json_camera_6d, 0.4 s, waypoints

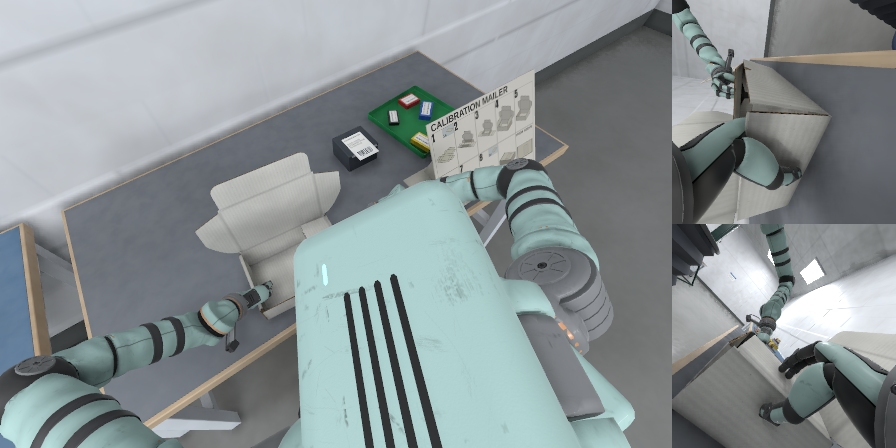R 5 56 869, -54 63 56, -75 -6 -66, 46, tips 12 10 104, 18 68 105, 3 69 105. L -209 186 864, -21 7 98, -86 47 -22, 14, tips 13 -26 104, 17 -52 105, 3 -53 105. Base. Camera 842, -5 -54 -84
{"right": {"position": [0.005, 0.056, 0.869], "rotation": [0.385, 0.776, -0.500, -0.746, -0.057, -0.664], "gripper": 0.046, "thumb": [0.012, 0.010, 0.104], "index": [0.018, 0.068, 0.105], "middle": [0.003, 0.069, 0.105]}, "left": {"position": [-0.209, 0.186, 0.864], "rotation": [0.469, 0.882, 0.042, -0.858, 0.466, -0.218], "gripper": 0.014, "thumb": [0.013, -0.026, 0.104], "index": [0.017, -0.052, 0.105], "middle": [0.003, -0.053, 0.105]}, "base": [0.000, 0.000, 0.000]}

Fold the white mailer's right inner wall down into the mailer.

{"right": {"position": [0.000, 0.065, 0.877], "rotation": [0.360, 0.827, -0.432, -0.871, 0.131, -0.474], "gripper": 0.045, "thumb": [0.013, 0.010, 0.104], "index": [0.018, 0.068, 0.105], "middle": [0.003, 0.068, 0.105]}, "left": {"position": [-0.210, 0.188, 0.869], "rotation": [0.466, 0.883, 0.052, -0.859, 0.466, -0.213], "gripper": 0.011, "thumb": [0.014, -0.029, 0.104], "index": [0.017, -0.051, 0.105], "middle": [0.003, -0.052, 0.105]}, "base": [0.000, 0.000, 0.000]}
